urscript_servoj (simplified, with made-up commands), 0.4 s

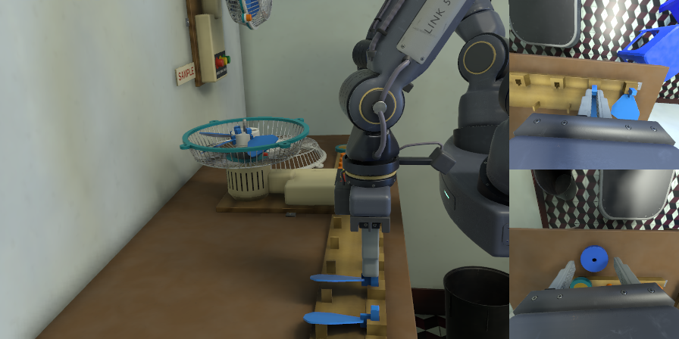R joints 37 22 27 132 -54 37 28, 319 -274 38, 0 0 -100, -10 99 0, 73. L joints 20 14 -13 123 -25 35 -13, 316 380 58, 0 0 -100, 1 100 0, 9. Torso joints 469. Base. Camera 311 1009 407, 23 -92 -31, -97 -21 -8
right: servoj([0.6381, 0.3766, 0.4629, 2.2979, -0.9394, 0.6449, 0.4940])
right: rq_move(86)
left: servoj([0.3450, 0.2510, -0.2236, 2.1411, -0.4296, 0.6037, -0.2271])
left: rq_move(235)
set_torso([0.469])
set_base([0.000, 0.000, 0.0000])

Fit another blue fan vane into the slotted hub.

right: servoj([0.6378, 0.3777, 0.4628, 2.2968, -0.9395, 0.6455, 0.4940])
left: servoj([0.2502, 0.1338, -0.1643, 2.1374, -0.4336, 0.7707, -0.2095])
left: rq_move(239)
